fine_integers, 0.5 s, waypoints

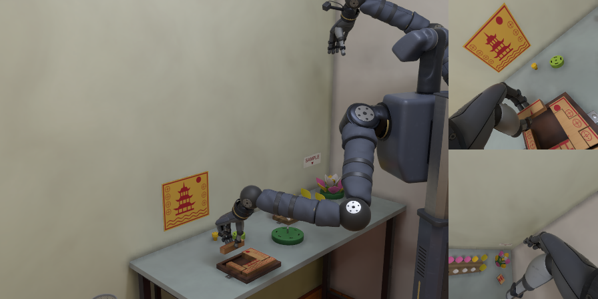R 450 142 1380, 0 0 -100, 100 0 0, 96, tips 15 -12 123, 21 106 124, 4 106 125, -13 107 122, -28 104 102. L 119 638 783, 1 0 -100, -85 -52 -1, 18, tips 15 -29 124, 24 -62 125, 6 -62 126, -10 -42 56, -22 -42 51. Base. Camera -1357 952 1509, 95 -19 -26, -20 -98 -2
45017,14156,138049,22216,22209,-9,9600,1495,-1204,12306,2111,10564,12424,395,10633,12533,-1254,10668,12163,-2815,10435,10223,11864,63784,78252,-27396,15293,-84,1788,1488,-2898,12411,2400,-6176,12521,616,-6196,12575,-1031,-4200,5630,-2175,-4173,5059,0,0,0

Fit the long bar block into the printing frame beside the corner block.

45059,14120,138032,22223,22209,3,9600,1492,-1200,12307,2113,10562,12425,393,10631,12533,-1256,10666,12164,-2816,10434,10224,11536,63995,76269,-27431,15300,47,332,1680,-4637,11852,2263,-5373,12241,535,-5288,12159,-1052,-4221,5612,-2137,-4173,5048,-6,2,1
